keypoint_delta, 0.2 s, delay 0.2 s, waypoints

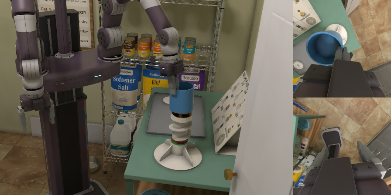R -386 695 1120, 0 100 0, -84 0 -55, 94. L 132 621 1278, 16 97 -17, -73 0 -69, 6. Base. Camera 968, 1 46 89, 100 -3 0

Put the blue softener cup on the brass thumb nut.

R500500500499500500499500500 L496515506508498500500498492 B500500500
